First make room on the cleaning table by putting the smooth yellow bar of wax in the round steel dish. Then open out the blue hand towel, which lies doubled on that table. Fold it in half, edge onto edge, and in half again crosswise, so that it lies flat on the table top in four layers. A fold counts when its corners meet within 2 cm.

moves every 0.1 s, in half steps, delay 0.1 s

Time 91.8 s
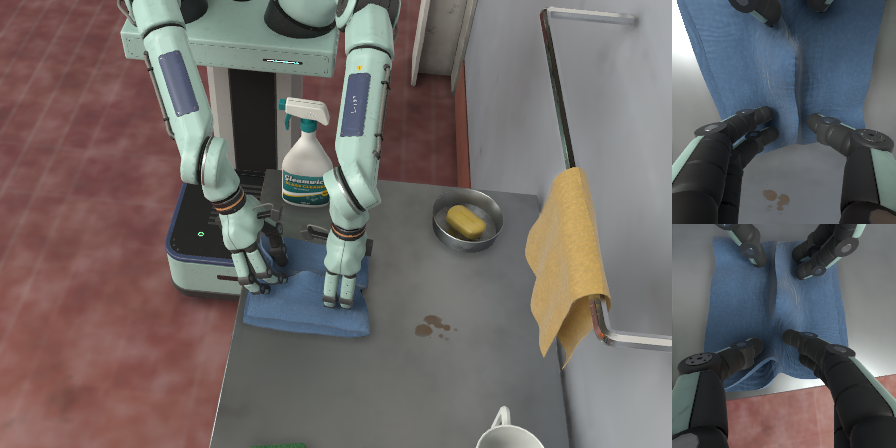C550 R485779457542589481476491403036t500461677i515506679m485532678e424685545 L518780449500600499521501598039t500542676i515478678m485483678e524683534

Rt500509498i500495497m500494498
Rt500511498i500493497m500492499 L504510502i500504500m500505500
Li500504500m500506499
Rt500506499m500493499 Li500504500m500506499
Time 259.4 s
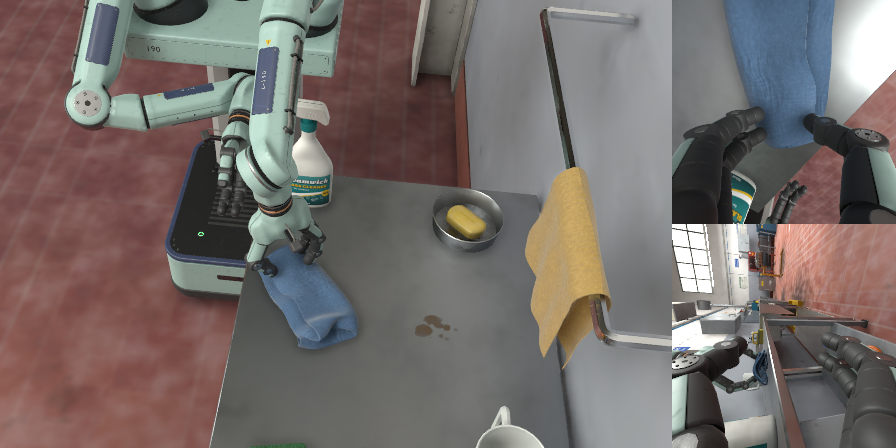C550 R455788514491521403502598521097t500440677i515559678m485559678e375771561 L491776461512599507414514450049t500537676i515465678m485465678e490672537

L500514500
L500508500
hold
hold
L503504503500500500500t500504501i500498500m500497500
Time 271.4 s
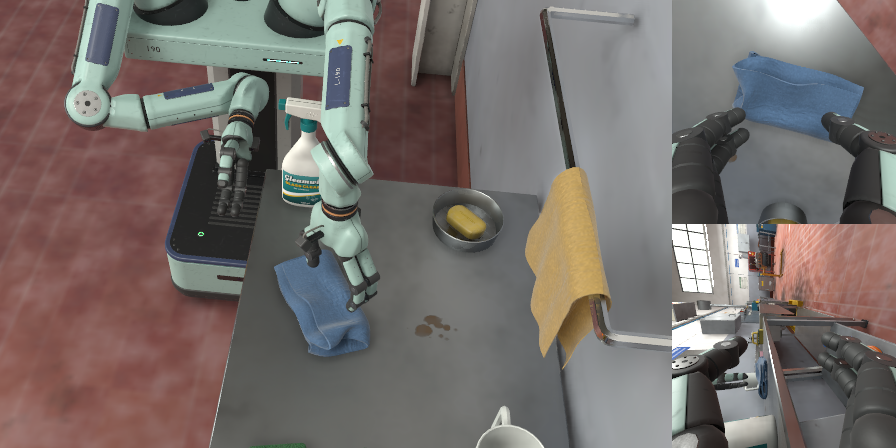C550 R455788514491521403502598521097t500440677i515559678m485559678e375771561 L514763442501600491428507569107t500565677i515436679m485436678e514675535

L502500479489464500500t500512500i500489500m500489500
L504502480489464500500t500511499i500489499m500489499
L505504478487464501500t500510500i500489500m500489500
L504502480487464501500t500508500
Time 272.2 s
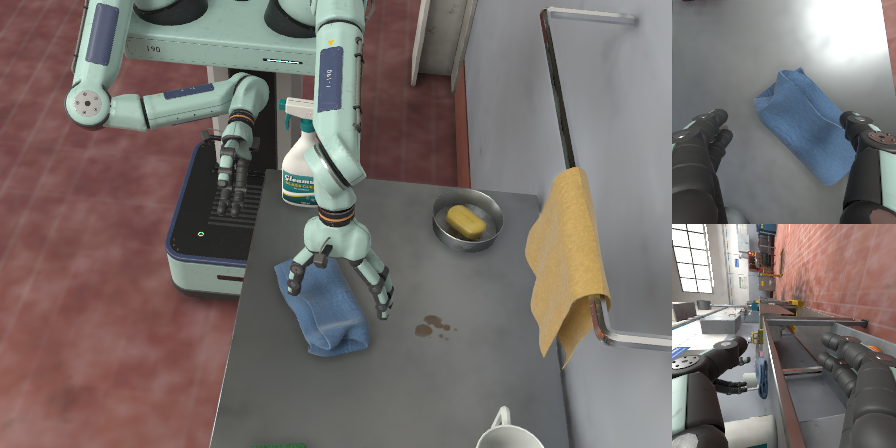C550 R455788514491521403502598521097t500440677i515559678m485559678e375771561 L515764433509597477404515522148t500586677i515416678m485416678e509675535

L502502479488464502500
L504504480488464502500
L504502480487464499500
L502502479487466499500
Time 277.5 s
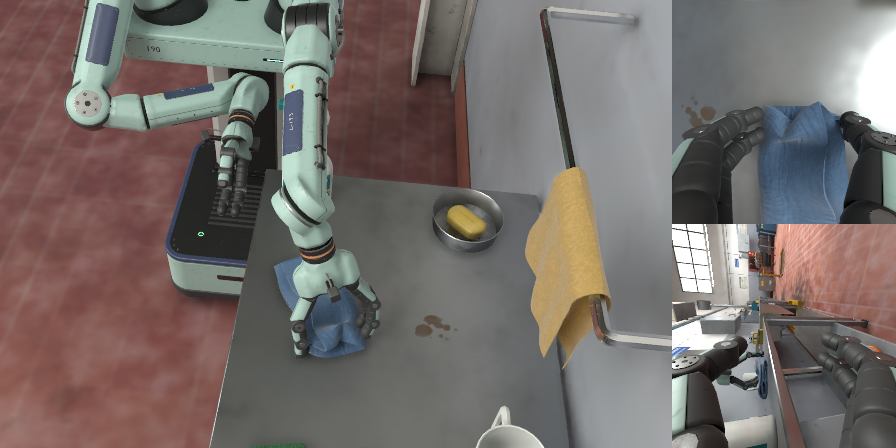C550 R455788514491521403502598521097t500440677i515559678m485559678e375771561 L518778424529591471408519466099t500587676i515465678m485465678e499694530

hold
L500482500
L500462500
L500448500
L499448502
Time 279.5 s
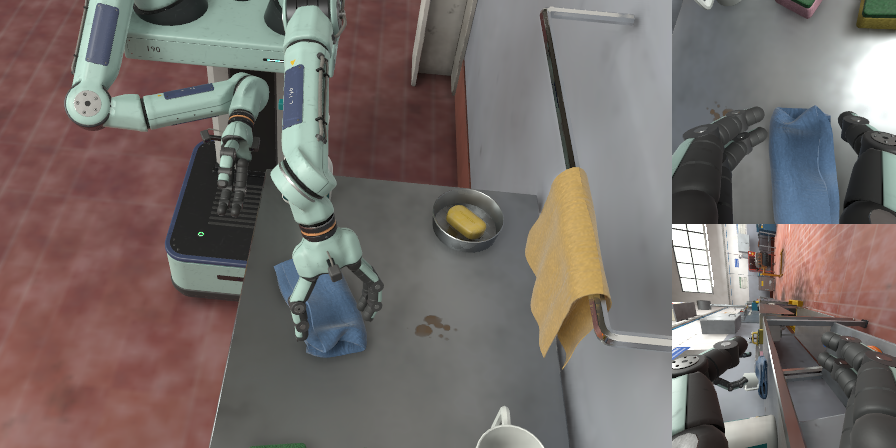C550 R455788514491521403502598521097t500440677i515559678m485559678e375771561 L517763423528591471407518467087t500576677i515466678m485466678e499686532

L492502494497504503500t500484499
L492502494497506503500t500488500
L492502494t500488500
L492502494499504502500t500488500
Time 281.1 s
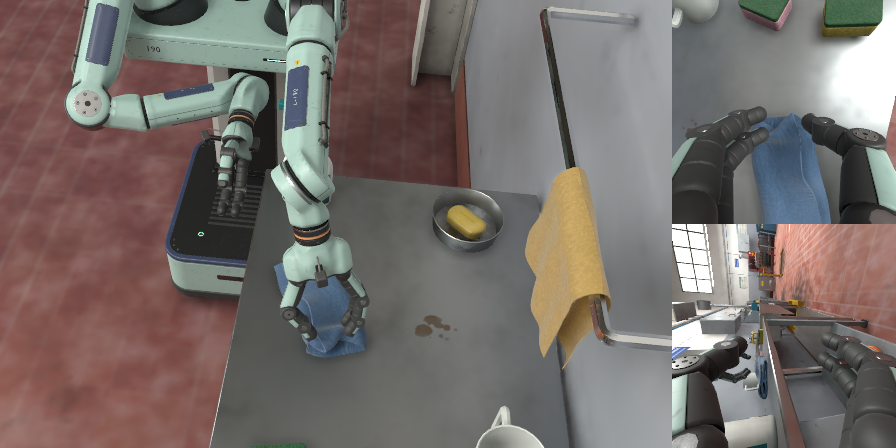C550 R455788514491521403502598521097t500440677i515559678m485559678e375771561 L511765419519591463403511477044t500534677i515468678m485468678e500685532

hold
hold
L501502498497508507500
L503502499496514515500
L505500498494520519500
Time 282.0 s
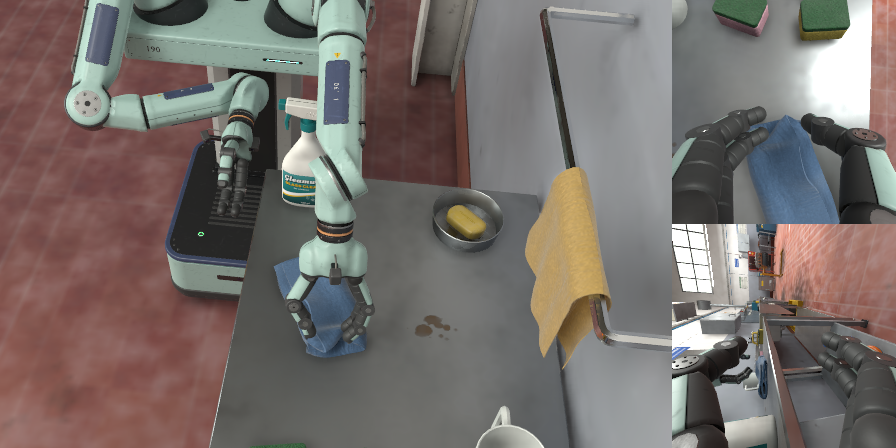C550 R455788514491521403502598521097t500440677i515559678m485559678e375771561 L511765418497590456400493494044t500534677i515468678m485467678e513678534

L504504495493524525500
L506510496493524525500
L505514498492524523500
L504520500493516517500
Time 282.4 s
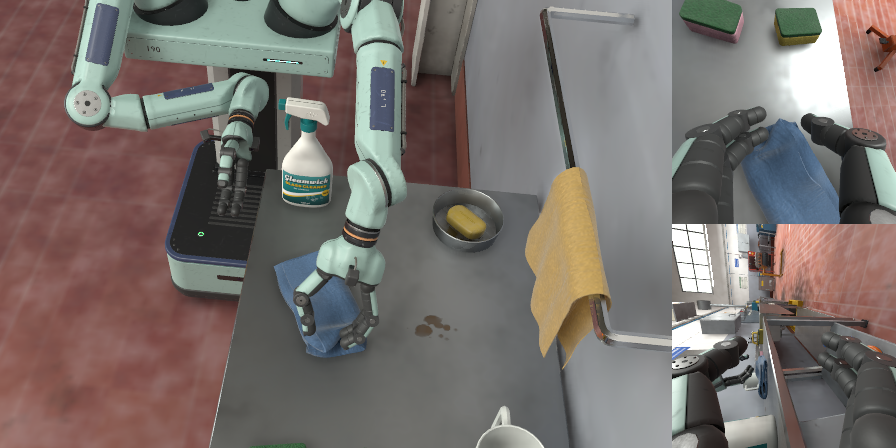C550 R455788514491521403502598521097t500440677i515559678m485559678e375771561 L511766417471584454404475514044t500534677i515468678m485467678e530685534

L502522501496508509500
L499526502
L499524502
L499516502
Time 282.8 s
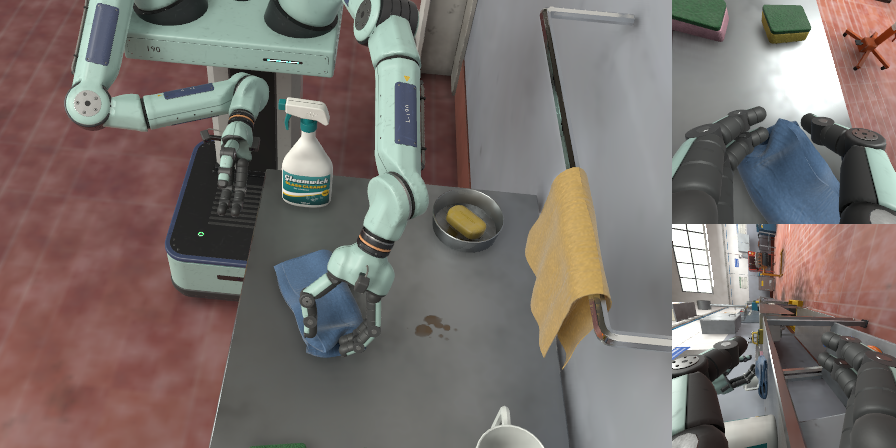C550 R455788514491521403502598521097t500440677i515559678m485559678e375771561 L511771417464581454407470520044t500534677i515468678m485467678e533690534

hold
L500500500
hold
hold
L497502501499500493500
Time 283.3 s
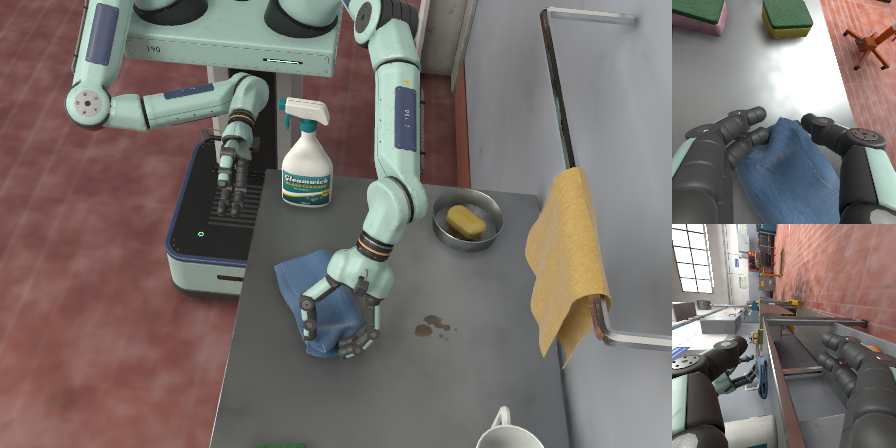C550 R455788514491521403502598521097t500440677i515559678m485559678e375771561 L511772417464581454407470520044t500534677i515468678m485467678e533690534

L496504505497500486500
L493504506497500481500
L496504505497500481500
L497504503497500488500
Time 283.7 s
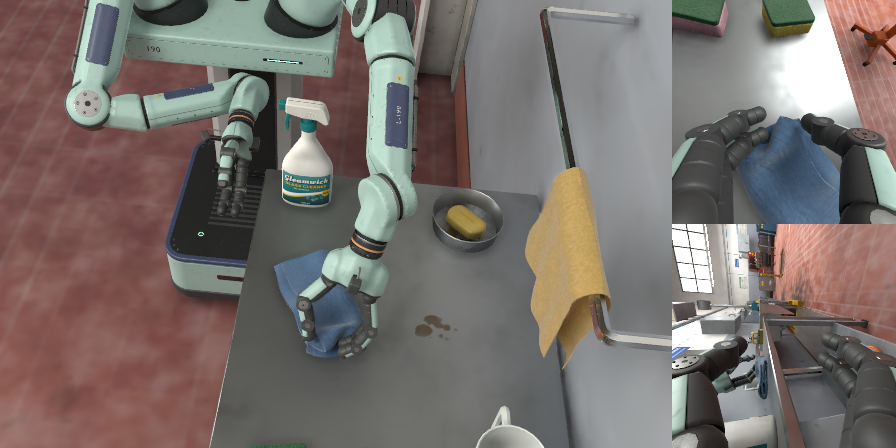C550 R455788514491521403502598520097t500440677i515559678m485559678e375771562 L511773418472584453404480521044t500534677i515468678m485467678e529685534

hold
L500498500500500500500
L500498500
hold
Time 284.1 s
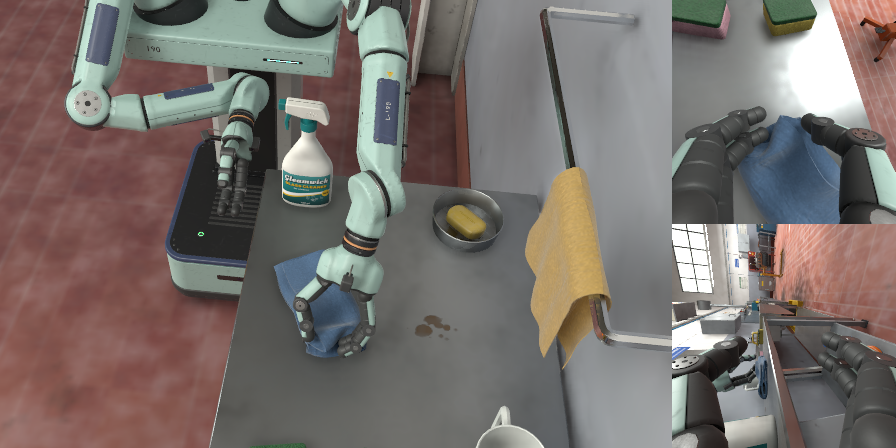C550 R455788514491521403502598521097t500440677i515559678m485559678e375771562 L511773418475584452404483521044t500534677i515468678m485467678e529684534

hold
Lt500497500i500503500m500503500
L500500500t500495500i500505500m500505500
hold
Lt500495500i500505500m500505500
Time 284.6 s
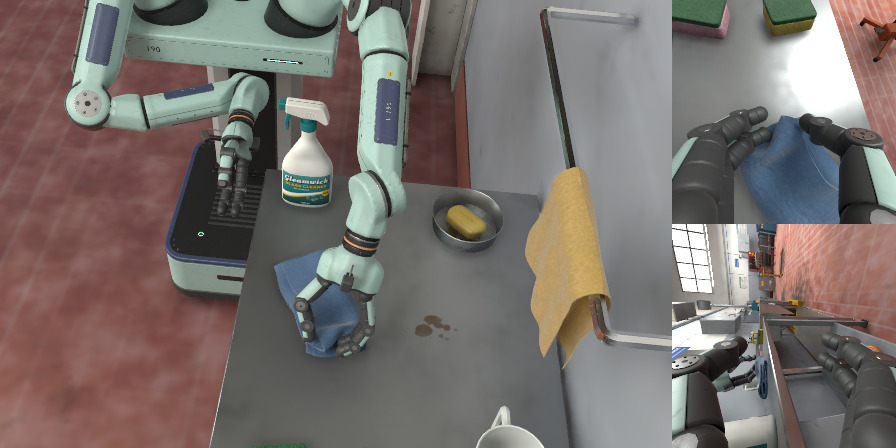C550 R455788514491521403502598521097t500440677i515559678m485559678e375771561 L511774418475584452404483521036t500530676i515471678m485471678e529684534

Lt500495500i500505500m500505500
Lt500495500i500505500m500505500
Lt500495500i500505500m500505500
Lt500495500i500505500m500505500
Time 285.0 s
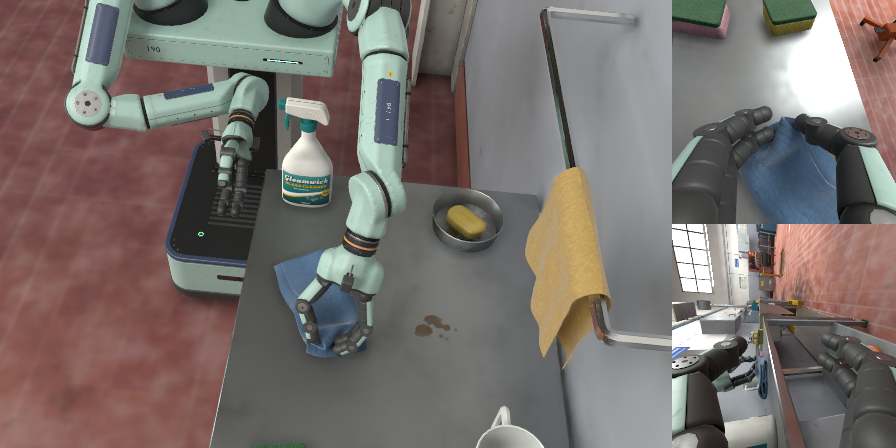C550 R455788514491521403502598521097t500440677i515559678m485559678e375771561 L511774418475584452404483521025t500524676i515477678m485476678e529684534

Lt500495500i500505500m500505500
Lt500495500i500505500m500505500
Lt500495500i500505500m500505500
Lt500495500i500505500m500505500
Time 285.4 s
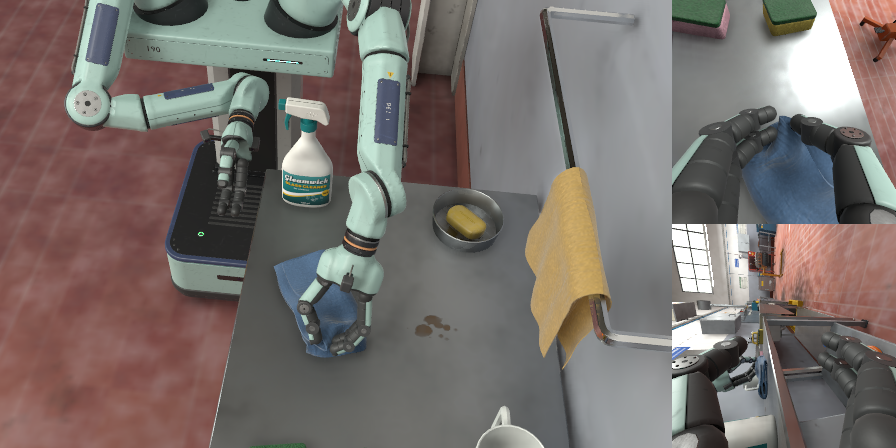C550 R455788514491521403502598521097t500440677i515559678m485559678e375771561 L511774418475584452404483521014t500518677i515483678m485481678e529684534

Lt500495500i500505500m500506500
Lt500495500i500505500m500506500
Lt500495500i500505500m500506500
Lt500495500i500505500m500506499
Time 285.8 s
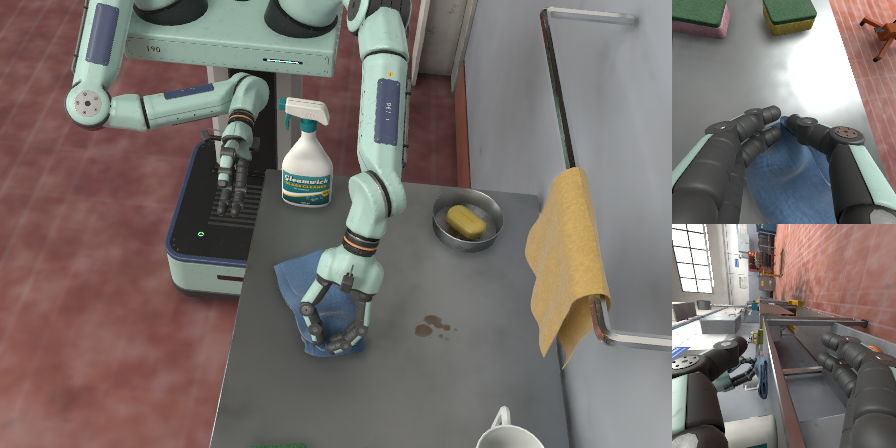C550 R455788514491521403502598521097t500440677i515559678m485559678e375771561 L511774418475584452404483521002t500513677i515488678m485487679e529684534

Lt500495500i500505500m500506499
Lt500495500i500505500m500506500
Lt500494500i500505500m500506500
Li500505500m500507499
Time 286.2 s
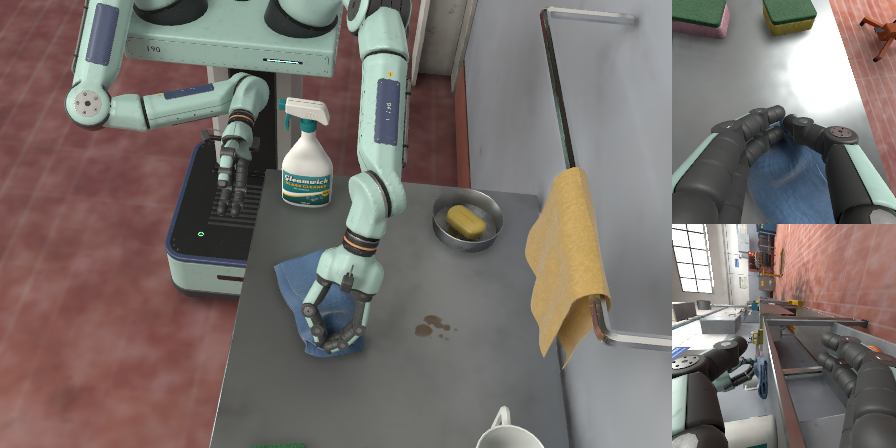C550 R455788514491521403502598521097t500440677i515559678m485559678e375771561 L511774418475584452404483521000t500510678i515494678m485490680e529684534

Lt500495498i500502499m500506498
Lt500491496i500505498m500509496
Lt500488494i500507497m500512495
hold
Lt500488495
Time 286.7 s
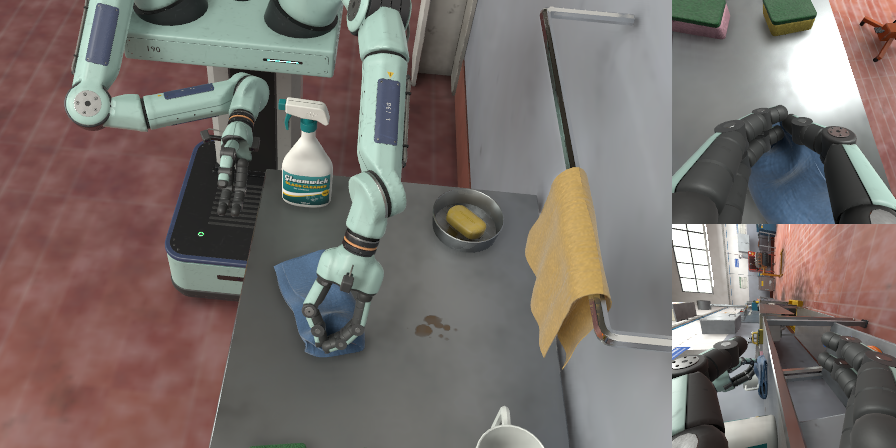C550 R455788514491521403502598521097t500440677i515559678m485559678e375771561 L511774418475584452404483521000t500509678i515497678m485490680e529684534

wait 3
L494496498
L488492493
L484490491
L486490492
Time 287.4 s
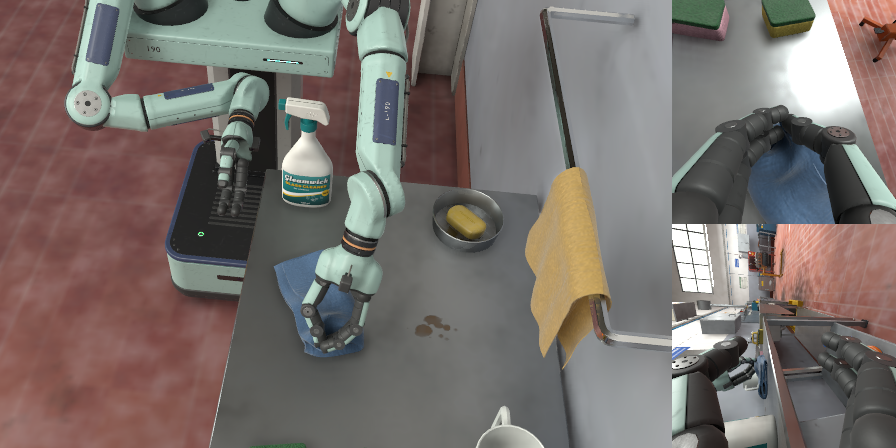C550 R455788514491521403502598521097t500440677i515559678m485559678e375771562 L509773417475584452404483521000t500509678i515497678m485490680e527684534

L488490493
L487490494
L489494495
hold
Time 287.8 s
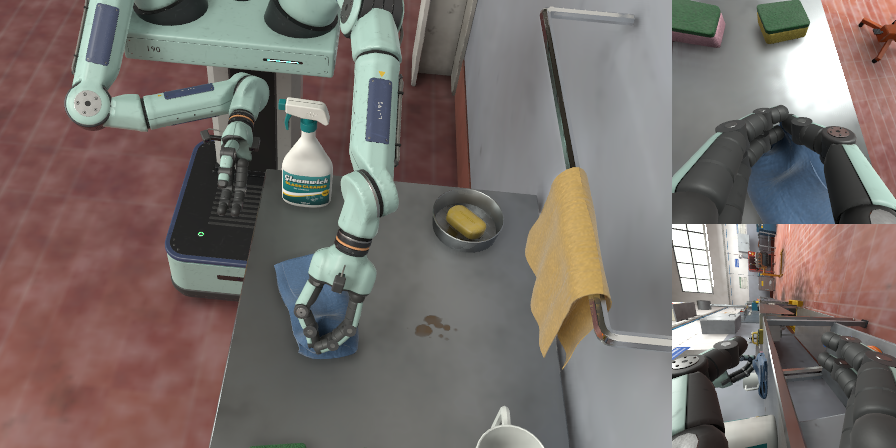C550 R455788514491521403502598521097t500440677i515559678m485559678e375771562 L506771416475584452404483521000t500509678i515497678m485490680e525685533

hold
hold
hold
R501472483504492502500t500504500i500496500m500496500
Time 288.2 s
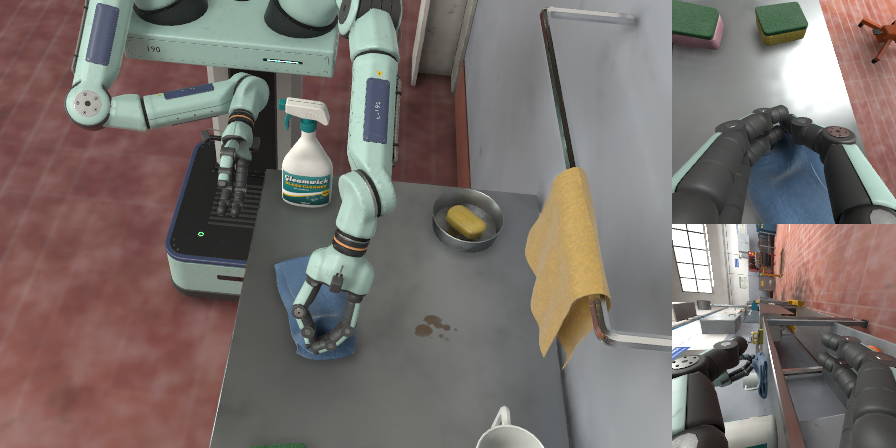C550 R455788514491521403502598521097t500440677i515559678m485559678e375771561 L506771415475584452404483521000t500509678i515497678m485490680e525685533

R501444468510484502500t500507500i500493500m500493500
R501424457514480504500t500510500i500490500m500490500e457410453
R503422453515478504500t500510500i500489500m500489500e452412464
R505422448515478504500t500509500i500488500m500488500e448418473
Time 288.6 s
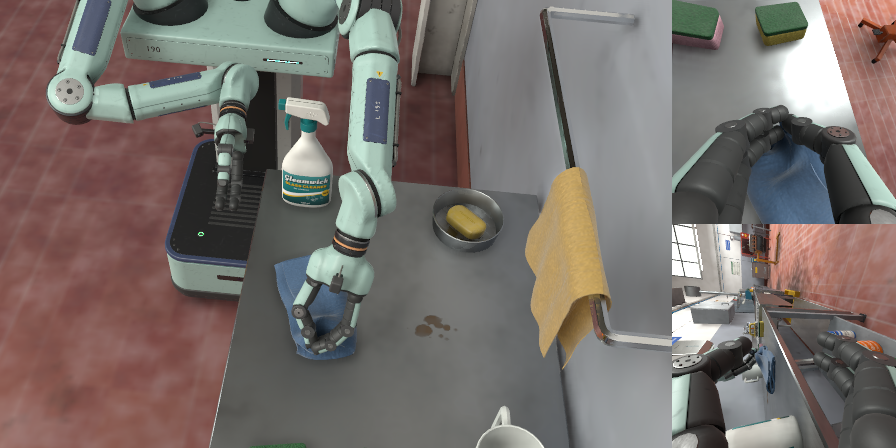C550 R456775506503529404496596529078t500449677i515550678m485549678e368755553 L506771415475584452404483521000t500509678i515497678m485490680e525685533

R507424444515476504500t500509500i500488500m500488500e449412478
R513438438515474504500t500510500i500488500m500488500e454396476
R521454431515474504500t500511500i500488500m500488500
R529474423514476504500t500512500i500488500m500488500
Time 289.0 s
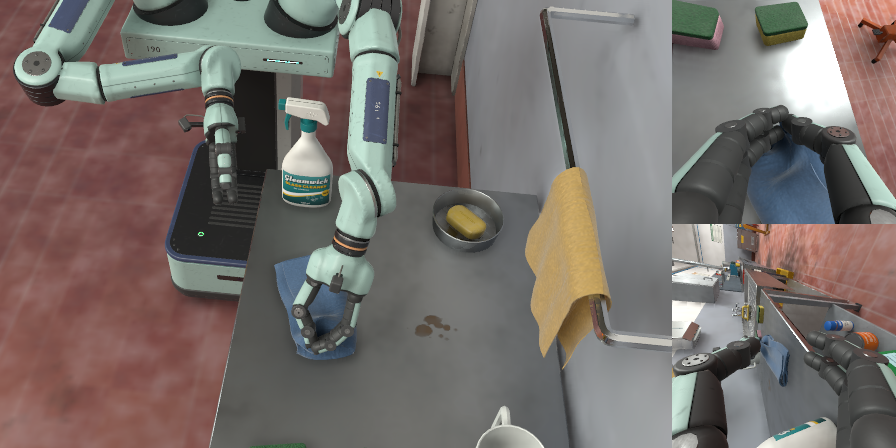C550 R459764496515538409488592537056t500459677i515537678m485537678e360741549 L506771415475584452404483521000t500509678i515497678m485490680e525685533

R533488418514476504500t500512500i500488500m500488500
R536498417514476504500t500512500i500488500m500488500
R536502417514478504500t500511500i500488500m500488500
R537506418514478504500t500511500i500489500m500489500
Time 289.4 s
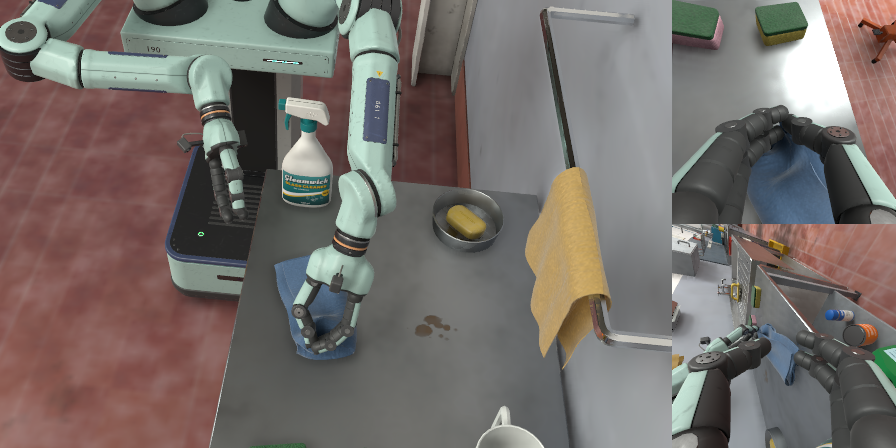C550 R467761477529549418478587544024t500475677i515521678m485521678e359719545 L506771415475584452404483521000t500509678i515497678m485490680e525685533

R536506417514478504500t500505500i500495500m500495500e524462489
R536506417514478504500t500505500i500495500m500496500e532466487
R536506417514478504500t500502499i500498499m500498499e539464486
R535508419514478504500t500508497i500494498m500493498e548466486 Le502504501
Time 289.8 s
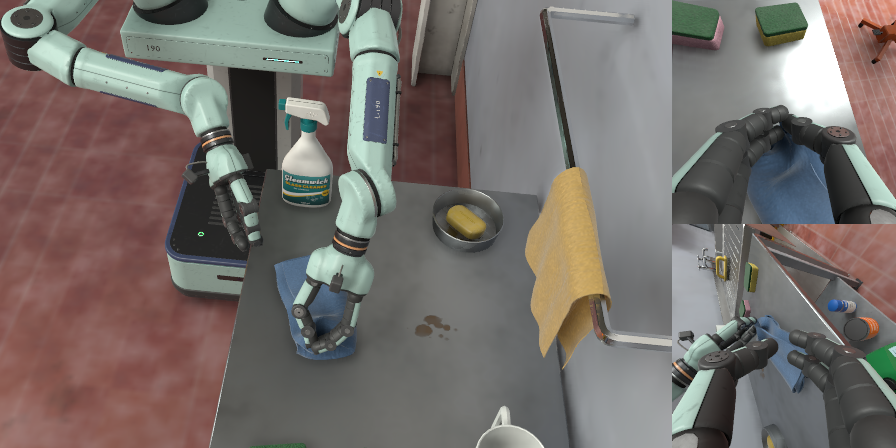C550 R474762463538556427469583547011t500482677i515515678m485515678e363713543 L506771415475584452404483521000t500509678i515497678m485490680e525684533

R534504421514480504500t500502500i500499500m500499500e556468485 Le500500500
R531506428512482503500t500503499i500498499m500498499
R527504433510484502500t500508497i500493498m500494498
R523506442510486502500t500498501i500501501m500501501
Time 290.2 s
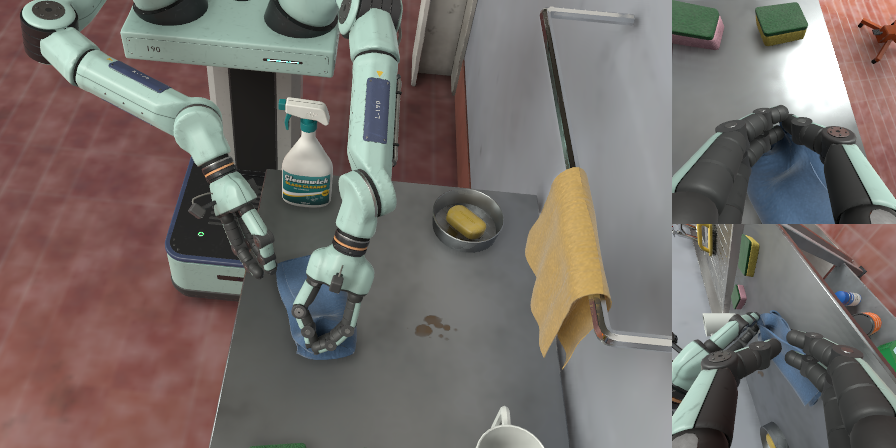C550 R482763446547564439460577549001t500487675i515511677m485511677e378706539 L506771415475584452404483521000t500509678i515497678m485490680e525685533

R512504466t500502500i500498500m500498500
R505504489t500495503i500505502m500504502
Ri500503501m500503501
Rt500498501
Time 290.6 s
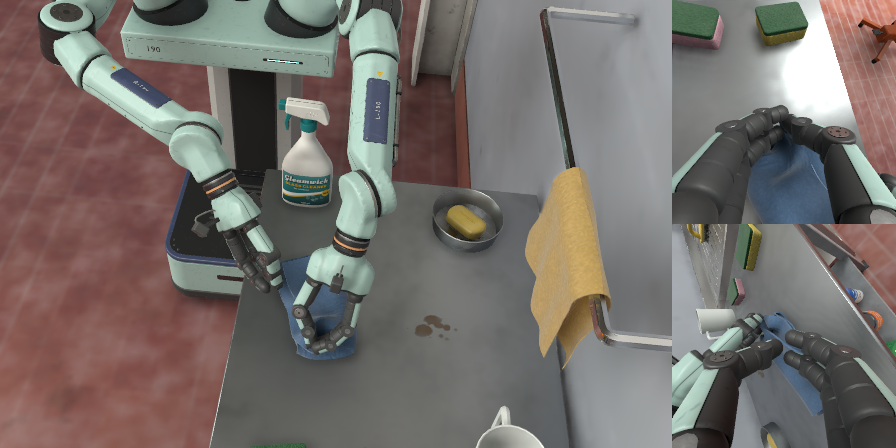C550 R484763442549566443458575550004t500486676i515512678m485512678e383706539 L506771415475584452404483521000t500509678i515497678m485490680e525685533

hold
hold
R507516490
R518532479
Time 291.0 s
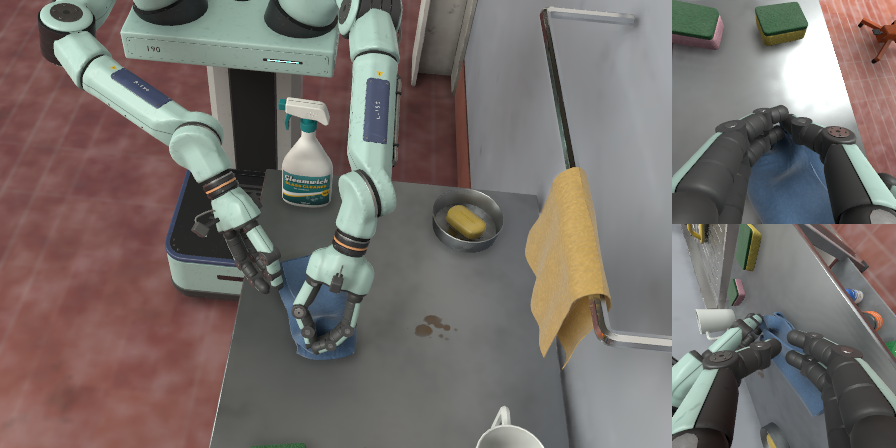C550 R485764441549566442458576550005t500485676i515513678m485513678e384707539 L506771415475584452404483521000t500509678i515497678m485490680e525685533

R524542473
R523540471
R518536477
R513532486
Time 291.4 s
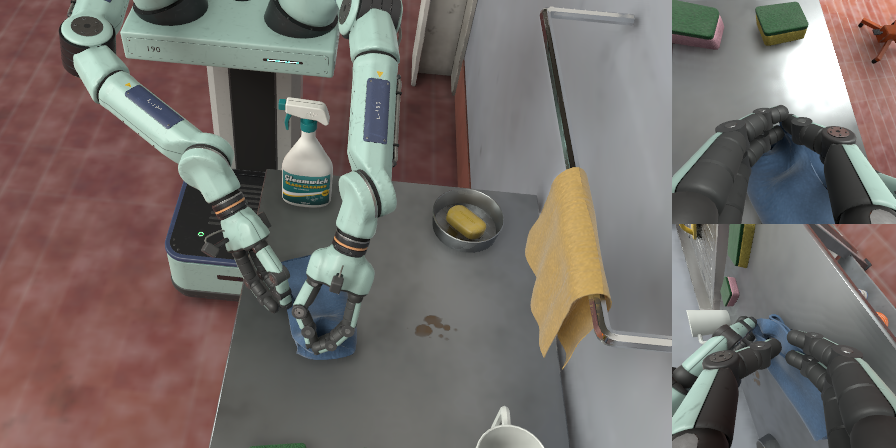C550 R489773435549566443458575550005t500485676i515513678m485513678e394714538 L506771415475584452404483521000t500509678i515497678m485490680e525685533

R508526491
R505520493
R502512496
hold
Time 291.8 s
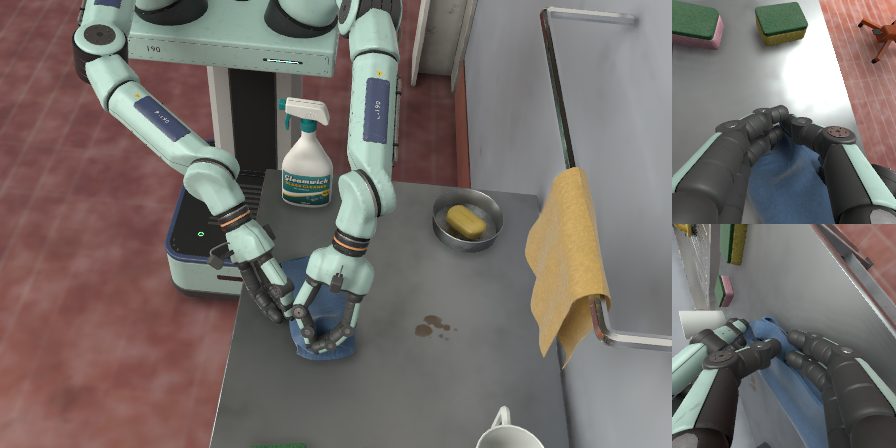C550 R491777434549566443458575550005t500485676i515513678m485513678e397717538 L506771415475584452404483521000t500509678i515497678m485490680e525685533

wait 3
R498504499m500502500
R498506499
R500508500
R500506500
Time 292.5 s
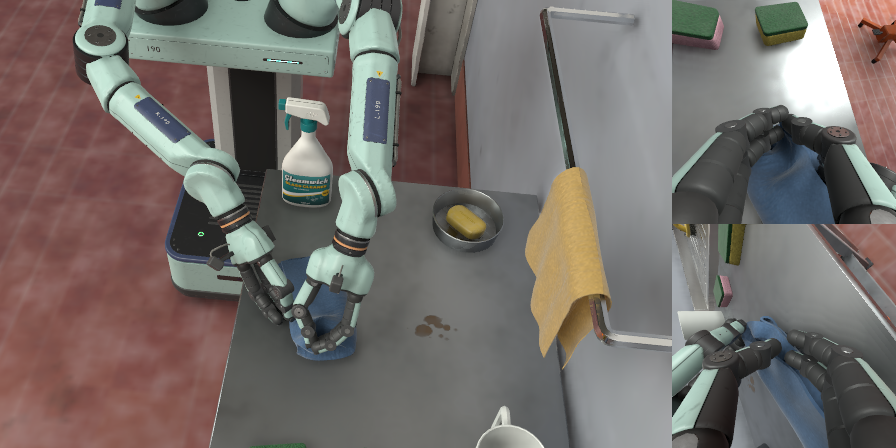C550 R490778434549566443458575550004t500485676i515513678m485511677e397718538 L506771415475584452404483521000t500509678i515497678m485490680e525685533

R500506500m500504502
R500508500m500505502
Rm500506502
R501508498
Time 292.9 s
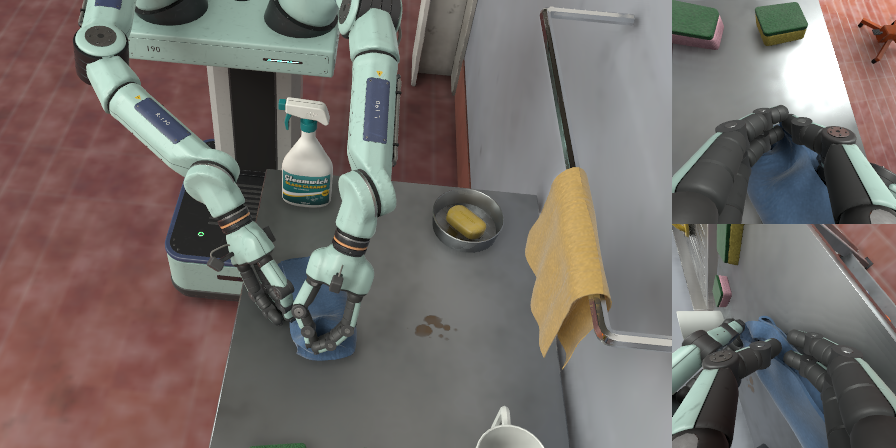C550 R490778434549566443458575550004t500485676i515513678m485510677e397718538 L506771415475584452404483521000t500509678i515497678m485490680e525685533

Rm500508503
hold
Rm500509503
Rm500510503
hold
Rm500511504 L498502499
L493504495
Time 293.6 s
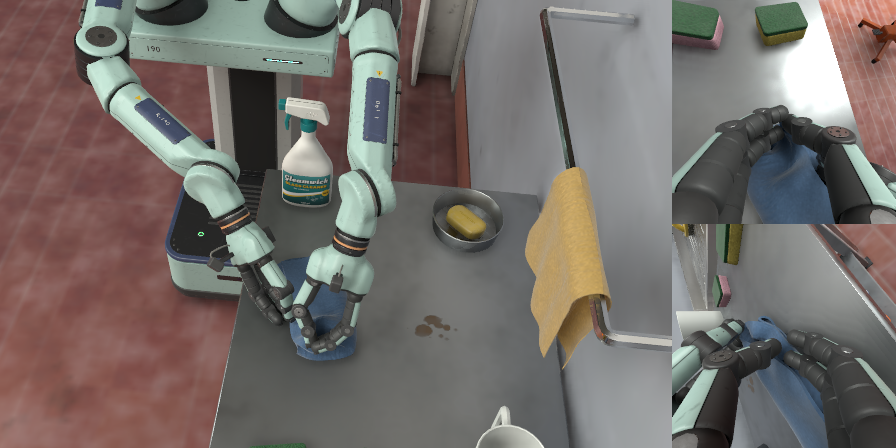C550 R490778434549566443458575551004t500485676i515513678m485511677e397718538 L506771415475584452404483521000t500509678i515497678m485490680e525685533

Rm500511504 L490504493
Rm500511503 L488504493
Rm500511503 L490504493
Rm500512503 L490506493
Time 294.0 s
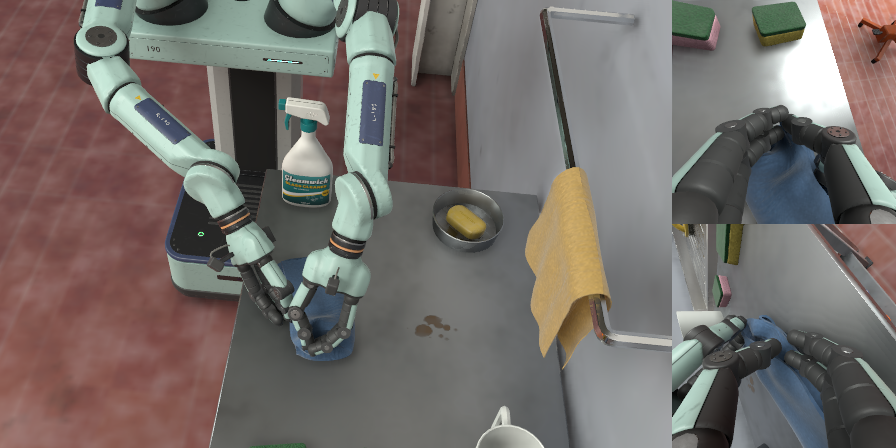C550 R491778434549566443458575551005t500485676i515513678m485512678e397718538 L504771414475584452404483521000t500509678i515497678m485490680e523687532

L488506493
L488506493
Rm500512503 L492504494
Rm500513503
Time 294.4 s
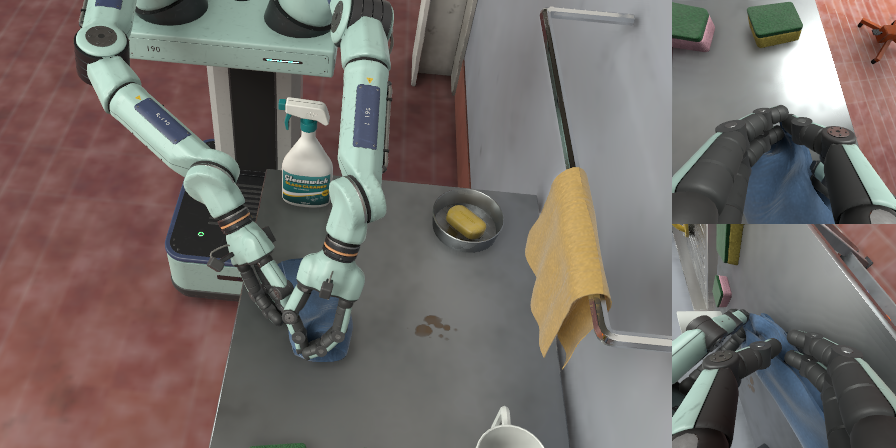C550 R491778434549566443458575551005t500485676i515513678m485512678e397718538 L502772413475584452404483521000t500509678i515497678m485490680e521689532

hold
hold
Rm500513503 L494502498
L490502498
L488504497
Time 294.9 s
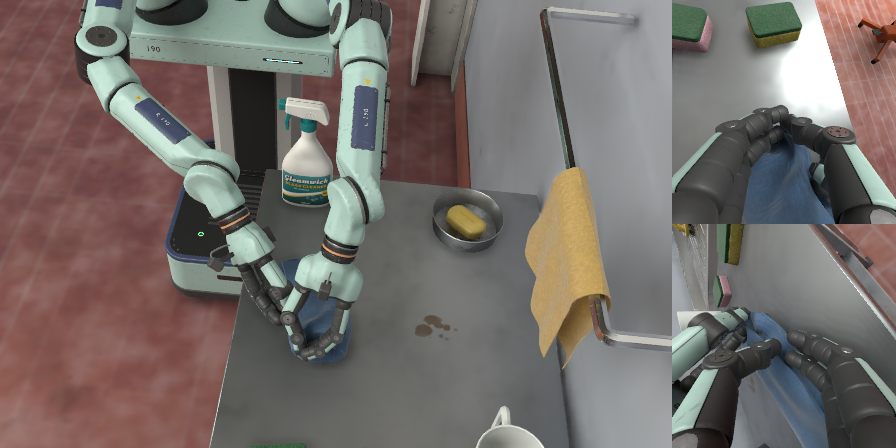C550 R491778434549566443458575551005t500485676i515513678m485512678e397718538 L501773413475584452404483521000t500509678i515497678m485490680e520690531

Rm500514503 L488504497
L488504497
Rm500514504 L489502495
hold
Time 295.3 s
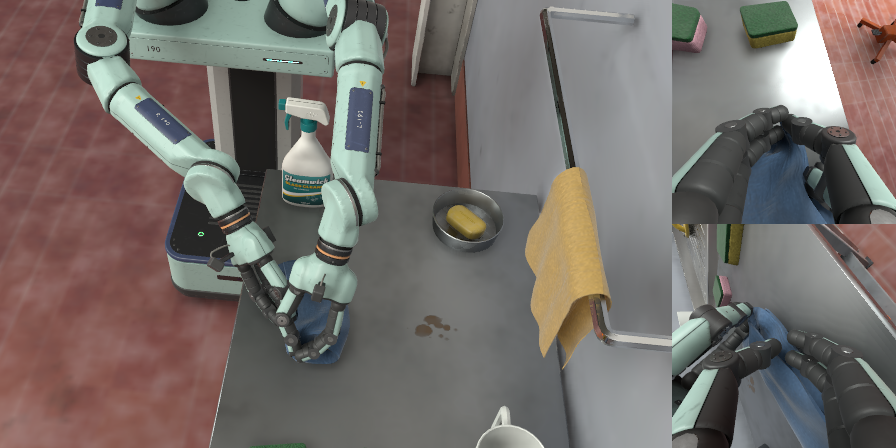C550 R491778434549566443458575551005t500485676i515513678m485513678e397718538 L499773412475584452404483521000t500509678i515497678m485490680e519690531

hold
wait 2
Lt500494496i500500498m500507496
Lt500504498i500491500m500498498
Lt500511498i500485500m500491498
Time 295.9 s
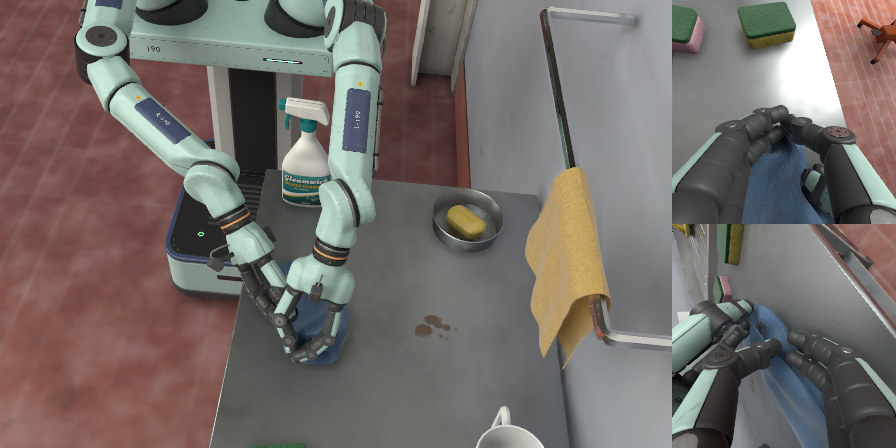C550 R491778434549566443458575551005t500485676i515513678m485513678e397718538 L498773412475584452404483521000t500509677i515496677m485490679e518691531

Lt500513500i500486501m500490499
hold
Lt500504500m500496500
Li500498500m500499500
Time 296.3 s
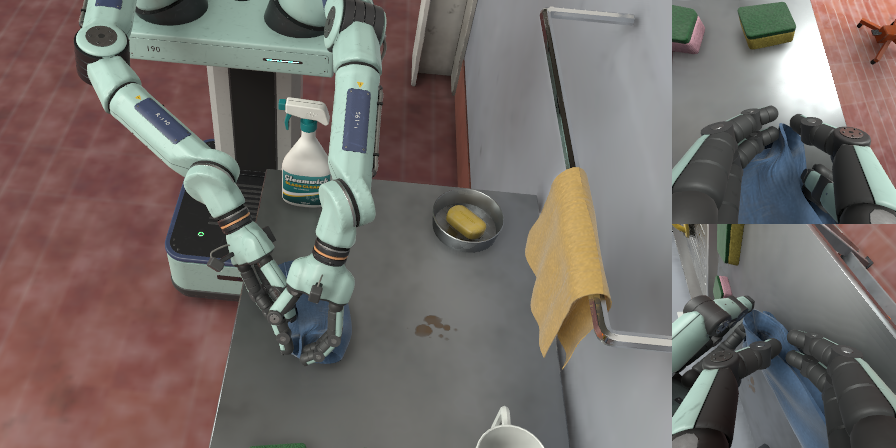C550 R491778434549566443458575551005t500485676i515513678m485513678e397718538 L498773412475584452404483521017t500521677i515482678m485481678e518691531

hold
hold
hold
hold
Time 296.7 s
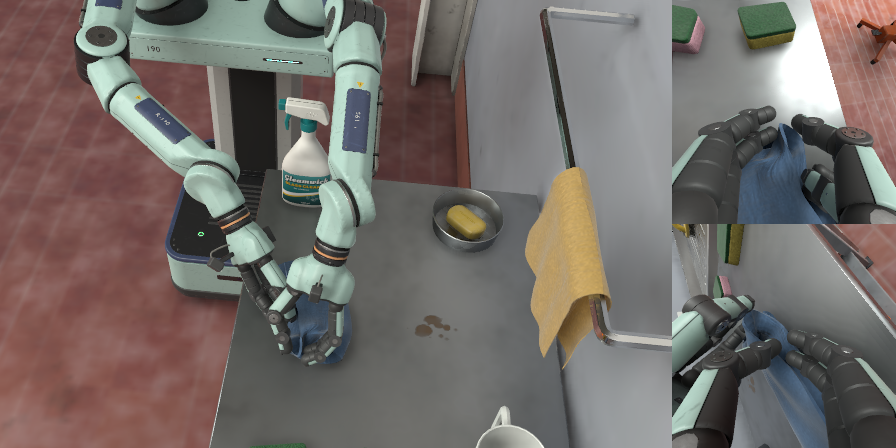C550 R491778434549566443458575551005t500485676i515513678m485513678e397718538 L498773412475584452404483521018t500521676i515481678m485480678e518691531

hold
L498498499
L499484493
L499468487
L499452487
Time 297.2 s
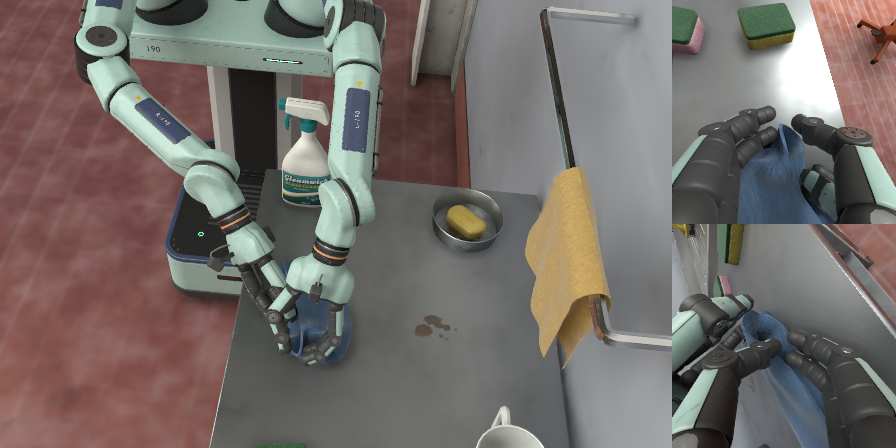C550 R491778434549566443458575551005t500485676i515513678m485513678e397718538 L498772412475584452404483521018t500521676i515480678m485480678e518691531

L497446492
L498442495
Rm500512504 L499448497
L501468498
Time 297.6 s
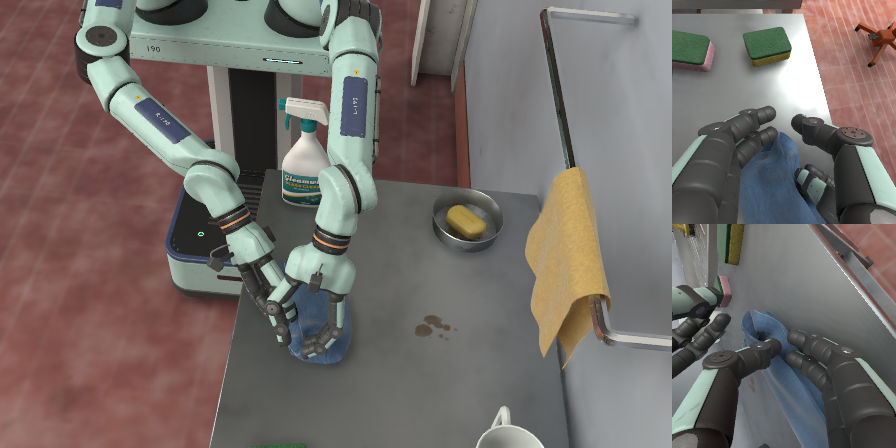C550 R491778434549566443458575551006t500485676i515513678m485514678e397718538 L497760410475584452404483521018t500521676i515480678m485480678e516689531

hold
L500502500
hold
hold
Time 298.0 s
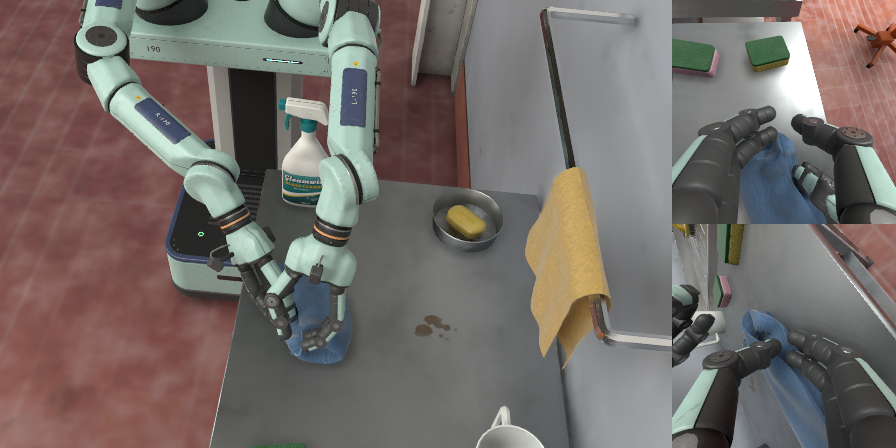C550 R491778434549566443458575551005t500485676i515513678m485513679e397718538 L498757410475584452404483521018t500521676i515480678m485480678e516688531

Rm500512503
R496496500
R487488499
R476474505m500511502
